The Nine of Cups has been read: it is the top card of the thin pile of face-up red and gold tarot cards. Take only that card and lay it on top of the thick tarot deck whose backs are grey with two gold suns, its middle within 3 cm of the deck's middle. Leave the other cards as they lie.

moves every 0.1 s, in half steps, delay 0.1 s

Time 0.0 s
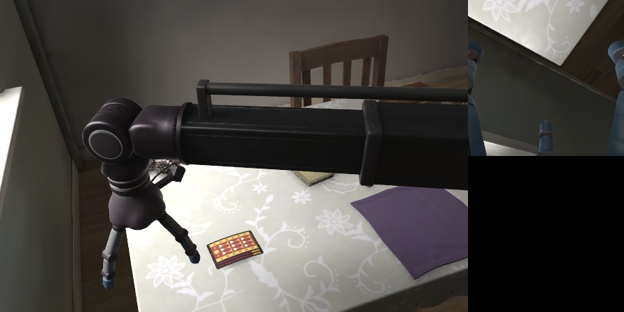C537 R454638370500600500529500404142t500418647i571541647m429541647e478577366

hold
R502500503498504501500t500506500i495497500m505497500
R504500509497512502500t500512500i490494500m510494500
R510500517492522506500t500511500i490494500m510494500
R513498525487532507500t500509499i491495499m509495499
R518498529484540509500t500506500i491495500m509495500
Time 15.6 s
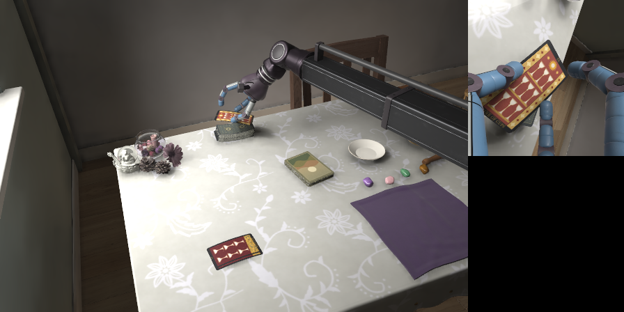C537 R490666537434574512480468593059t500462646i532518647m468519647e545621507

R499520553498508487500
R499516540499506488500m503497499
R499512523499504491500m503496499
R499508513500502493500t500503499
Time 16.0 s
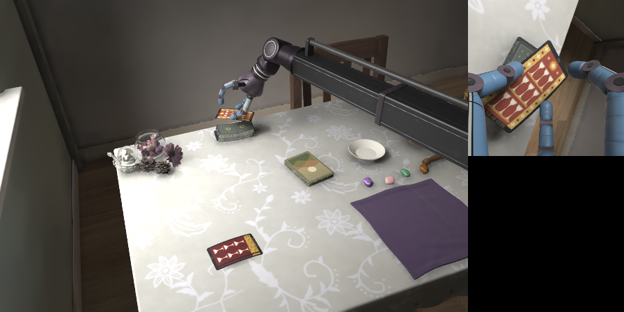C537 R490670546441579514482470594059t500463647i532518647m467519647e540621516

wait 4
Rm504495499
hold
hold
R497500500
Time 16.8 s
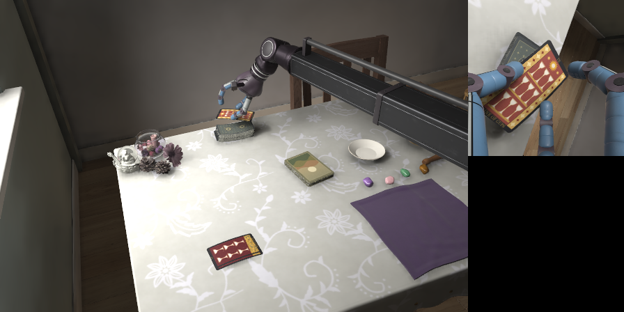C537 R490671547443581514482471594059t500463647i532518647m468519647e539621517

R496502501500498497500
hold
R496502501500498497500
Rt500504499
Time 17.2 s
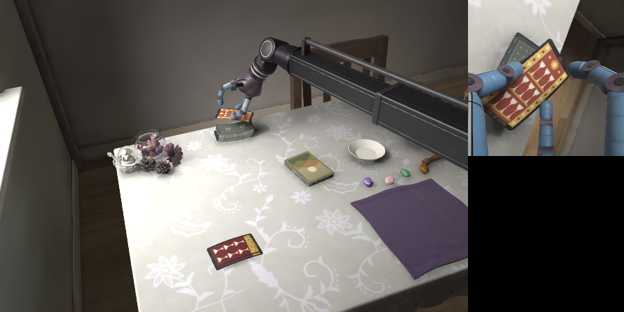C537 R489671547443581514481471594058t500463647i532518647m468519647e538621518

hold
hold
R498504501499508496500t500503499i501501500m503495499
R500510503499516491500
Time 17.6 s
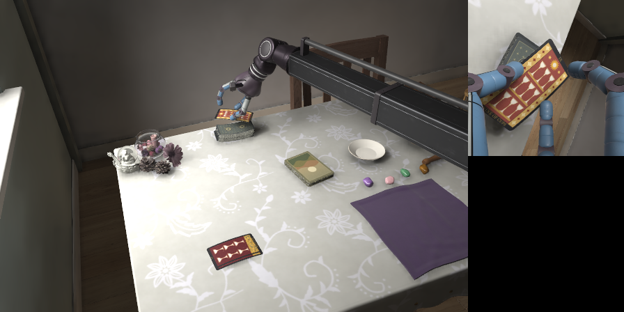C537 R489671547444582513480471594058t500463646i532518647m468519647e537621518

R498512501497518490500
R500510503496516491500m502496499
Rt500503500
hold
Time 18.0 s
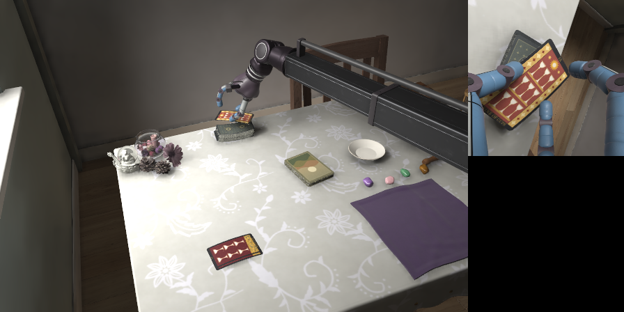C537 R489673547449584517487473595059t500462646i533519647m468519647e534621516

hold
hold
R500504500t500502499
R500516500e499516498
R500530500e499528498
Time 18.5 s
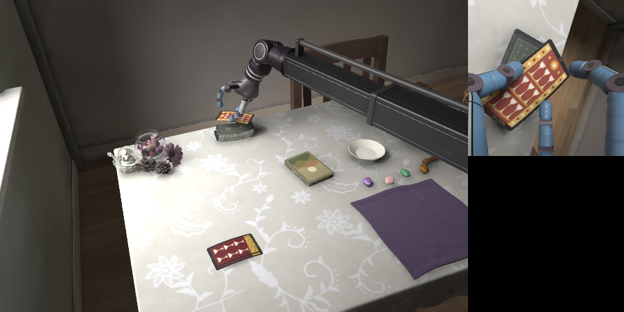C537 R489673548450585517489474596059t500463647i533519647m467518647e534621516

R500536500e499536498
R500528500e499528498
hold
Rt500502500m502497499
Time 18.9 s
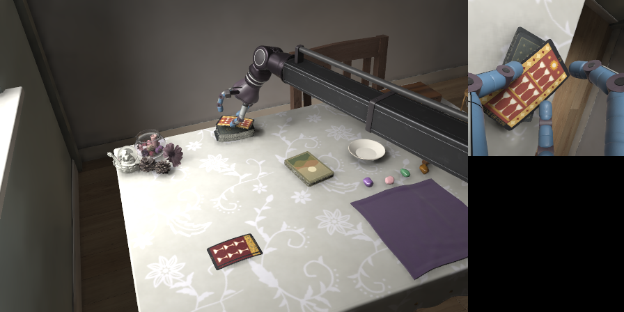C537 R489679548450585517489474596060t500462646i533519647m467518647e533626516

hold
hold
Rt500499500i501501500m499501500
Rt500487502i512507502m488507502
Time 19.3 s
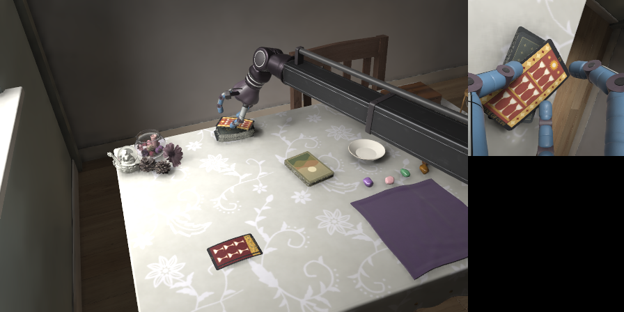C537 R489679548450585517489474596060t500462647i533519647m467518646e533627516

Rt500462500i533519500m468519500
Rt500442488i551530489m448530489
Rt500444479i550528481m450529481
Ri534519481m466520481
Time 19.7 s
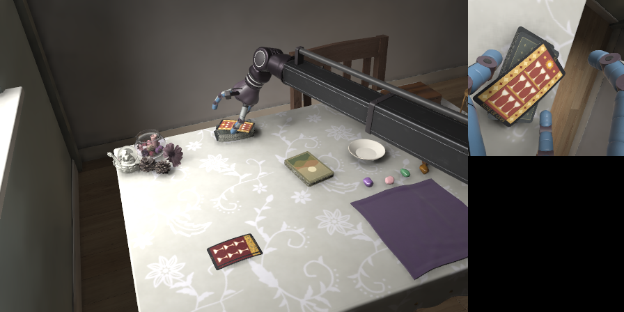C537 R489679548450585517489474596128t500426647i562536648m439535648e533627516

hold
hold
hold
Rt500499498m499501499
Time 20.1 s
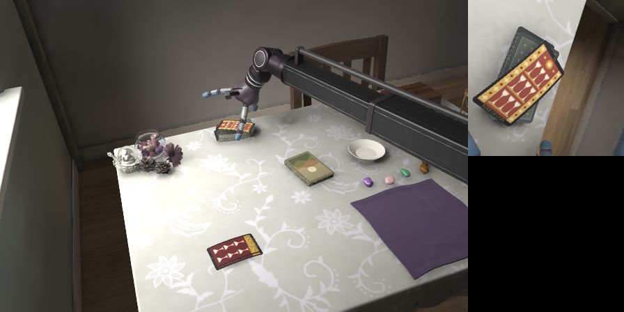C537 R489679548450585517489474596142t500392629i595554630m405554630e533627516

hold
R502494499504500505500
R503484498505500511500
R511470495509500523500
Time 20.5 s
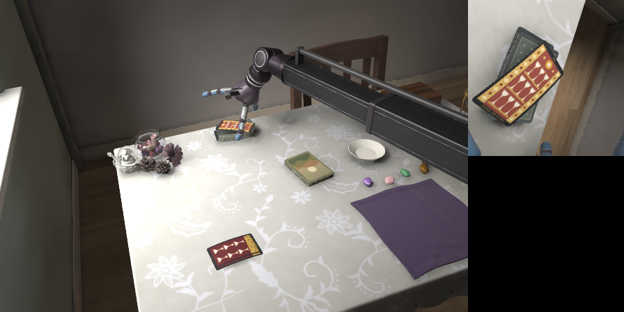C537 R489679548449584518489473596142t500391628i595555629m404555629e534627516

R519454492512500533500
R529444489515500541500
R537436486516500543500
R541440485514500539500
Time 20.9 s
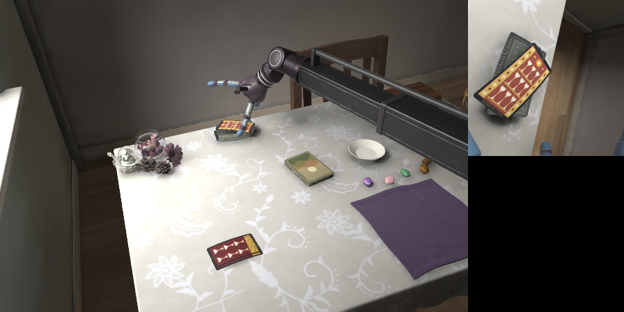C537 R492671546434572523495465594142t500391628i595555629m404555628e543626512

R544444486512500533500
R538454488509500526500
R532464489507500520500
R521476492504500512500
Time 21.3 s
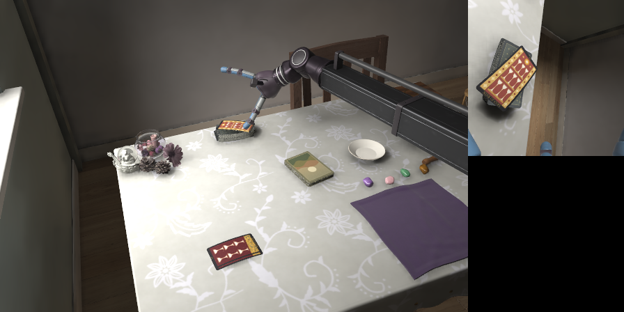C537 R498661544422556528502458591142t500391628i595555629m404555628e558627506

hold
hold
hold
hold
